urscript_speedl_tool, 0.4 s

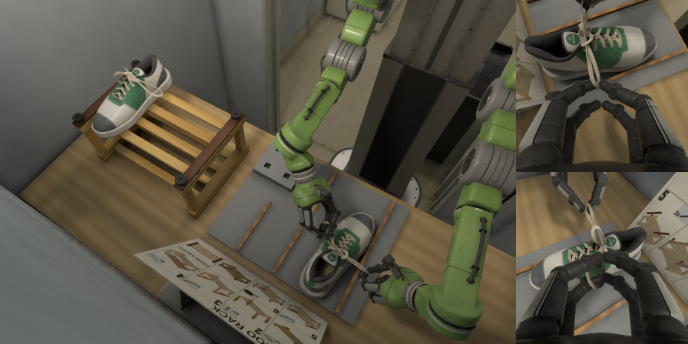R 132 904 330, 32 67 -67, -87 -7 -48, 0, tips 18 -5 144, 18 8 143, -18 7 145, -18 -5 142. L 241 916 216, -29 85 44, 83 0 55, 0, tips 19 3 143, 18 -13 146, -18 -8 147, -18 8 146. Base. Camera 1024, -4 87 49, 100 4 0

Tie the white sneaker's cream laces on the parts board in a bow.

speedl(in_tool([0.000, -0.001, 0.004, 0.00, 0.00, 0.00]), a=5) # right
rq_move(255) # right
set_thumb([0.000, 0.000, 0.000]) # right
set_index([0.000, 0.000, 0.000]) # right
set_middle([0.000, 0.000, 0.000]) # right
set_ring([0.000, 0.000, 0.000]) # right
speedl(in_tool([-0.005, 0.001, -0.003, 0.00, 0.00, 0.00]), a=5) # left
rq_move(255) # left
set_thumb([0.000, 0.027, 0.008]) # left
set_index([0.000, -0.023, 0.008]) # left
set_middle([0.000, 0.000, 0.000]) # left
set_ring([0.000, 0.000, 0.000]) # left
set_base([0.000, 0.000, 0.000])
